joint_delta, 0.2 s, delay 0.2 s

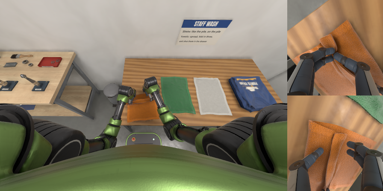R joints -23 10 93 4 -82 170, 485 -54 861, -27 -17 -95, -79 -51 33, 59, tips 0 -39 145, 12 38 146, -12 37 146. L joints -16 -4 108 8 -75 165, 447 112 855, -16 10 -98, 84 -50 -19, 0, tips 0 5 136, 12 -9 141, -12 -10 141. Torso joints 678. Base. Head 0 63. Camera 96 0 1663, 45 0 -89, 0 -100 0

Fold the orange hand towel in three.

R500500500500500500501t500500500i500500500m500500500 L500497502505519498500t500503505i500501502m500501502 B500500500
